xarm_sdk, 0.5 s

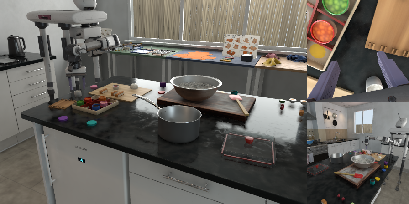R 549 -523 93, 1 -1 -100, -77 -63 0, 62. Base. Camera 1641 -1589 557, -45 82 -36, 88 48 0
arm.set_servo_cartesian([548.8, -523.3, 92.8, -179.9, -0.5, -50.7])
arm.set_gripper_position(481)
base.move(0.0, 0.0, 0.0)

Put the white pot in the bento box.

arm.set_servo_cartesian([475.9, -459.4, 89.3, -180.4, 0.0, -52.4])
base.move(0.0, -0.2, 0.0)
